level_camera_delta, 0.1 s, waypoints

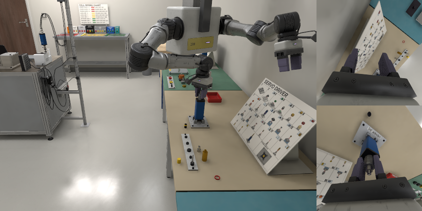R 229 462 1123, 0 100 0, -72 0 69, 25. L 523 245 880, 15 93 -32, -92 2 -40, 55. Base. Camera 633, 0 42 91, 100 0 0

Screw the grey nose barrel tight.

R500500500500534500488 L500500500501499501500 B500500500
